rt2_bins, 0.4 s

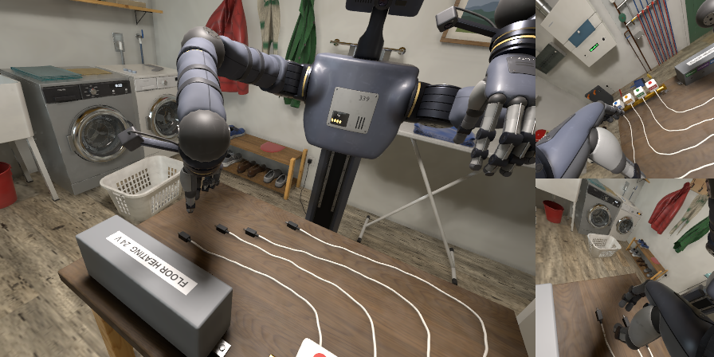R 545 -255 134, 2 -9 -100, -85 -52 3, 29, tips 16 26 123, 23 70 125, 6 71 124, -10 40 65, -21 39 59. L 456 197 340, 0 0 -100, -100 0 0, 96, tips 15 12 123, 21 -106 124, 4 -106 125, -13 -107 122, -28 -104 102. Base. Camera 910 24 459, -83 -26 -50, -36 93 11

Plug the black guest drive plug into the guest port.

0 123 117 102 123 121 40 189 127 128 129 128 127 128 128 127 129 128 128 129 128 128 129 128 128 128 128 128 128 0 128 128 128 128 128 128 128 128 128 128 128 128 128 128 128 128 128 128
